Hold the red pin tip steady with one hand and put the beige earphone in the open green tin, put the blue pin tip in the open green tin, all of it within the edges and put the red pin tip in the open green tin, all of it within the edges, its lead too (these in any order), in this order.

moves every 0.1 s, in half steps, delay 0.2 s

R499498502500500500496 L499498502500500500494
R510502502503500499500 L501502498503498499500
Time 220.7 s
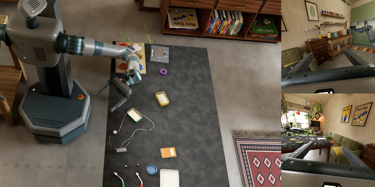C555 R351863452590507457457504410128e273931522 L486875479432507427427495568128e522906605

R528506501510500497485 L501510492506496496487
R560516501517500494500 L505522483515490491500
R595526500528502494490 L507538473525484486486e532442502
R622534498536502491500 L511548463533480483500e539430494
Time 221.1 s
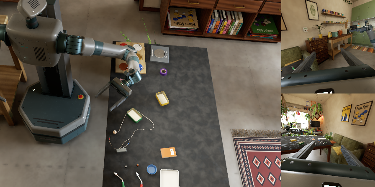C555 R354864452590508458457509410113e275931521 L486877478434510426425494566109e523904605

R637538498541502491489 L514556460536476480486e538434481
R643540498543502490500 L516556457539476479500e541438469
R645542499543502490490 L515558459539474479486e538446459
R645540499543502490500 L515556459539474479500e538450444
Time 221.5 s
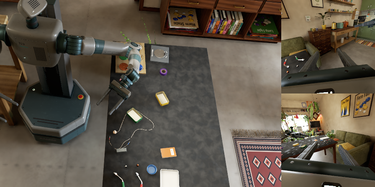C555 R375870452590512459457529414092e289934516 L489885472444530423418490556081e529894603

R645540499543500490489 L517558459539474479486e536456433
R644540501543500490500 L518556460539474479500e534460421
R644542501543502490492 L518556460539474479486e533462414
R643548504543502490500 L518556462539474479500e530458404
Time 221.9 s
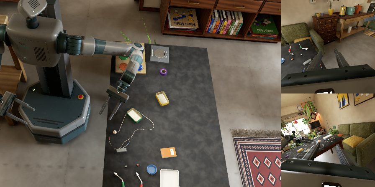C555 R400878451591517463460553426063e309937514 L491896464461555426409489540040e535887594

R639556509543502490491 L520554463537474478486e527456401
R635568514542502491500 L519554464538474477500e527442397
R629574516541502491492e589516536 L519552464538474477489
R628578520541502491500e563512530 L518554466537476478500
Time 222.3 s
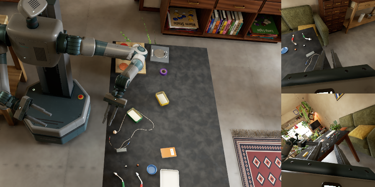C555 R420885452592520466462569439054e328939517 L494904459475571434404492527025e540881579

R626578519541502491491e535504514 L517556470534476479500
R625580521541502491500e527500507 L512564475528482485500
R627580522541502491492e519492495 L508574481519488490500e503456439
R627580522539502490500e515486485 L505574489
